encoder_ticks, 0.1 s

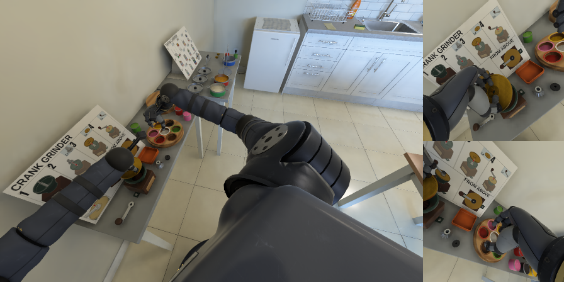R joints 31 43 -24 89 50 -67 -1, 605 -324 190, 0 0 -100, 95 30 0, 27, tips 15 17 124, 15 76 126, 7 43 74, -10 40 66, -21 40 59. L joints 65 0 -90 79 27 -80 98, 550 -119 161, 3 -13 -99, -98 -18 -1, 15, tips 17 -25 107, 18 -66 108, 6 -44 64, -9 -41 57, -21 -41 52. Torso joints 825. Base. Camera 95 -62 730, 37 -50 -78, -80 -59 0
2406,2536,1780,3065,2616,1287,2042,27,15,17,124,15,76,126,7,43,74,-10,40,66,-21,40,59,2786,2047,1022,2948,2358,1134,3166,15,17,-25,107,18,-66,108,6,-44,64,-9,-41,57,-21,-41,52,825,0,0,2048

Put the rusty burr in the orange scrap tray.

2404,2533,1776,3076,2607,1283,2055,27,15,18,124,15,76,126,7,43,74,-10,40,66,-21,40,59,2794,2118,1015,3057,2364,1102,3188,0,17,-32,104,19,-57,104,6,-45,63,-10,-42,57,-21,-41,51,825,0,0,2048
